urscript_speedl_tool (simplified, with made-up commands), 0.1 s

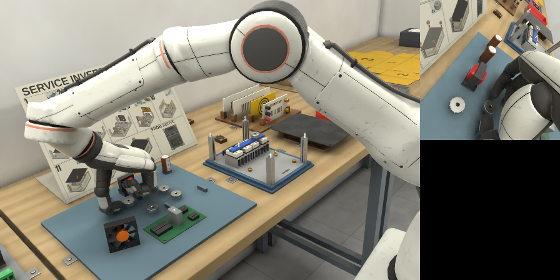R -220 511 778, 0 100 0, 72 0 70, 19, tips 24 38 154, 24 95 157, 9 62 105, -14 57 94, -30 56 84. Base. Camera 512, -3 42 91, 100 7 0

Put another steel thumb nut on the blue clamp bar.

speedl(in_tool([0.000, 0.001, 0.006, 0.00, 0.00, 0.00]), a=5)
rq_move(218)
set_thumb([0.000, 0.000, 0.000])
set_index([0.000, 0.000, 0.000])
set_middle([0.000, 0.000, 0.000])
set_ring([0.000, 0.000, 0.000])
set_little([0.000, 0.000, 0.000])
set_base([0.000, 0.000, 0.00])
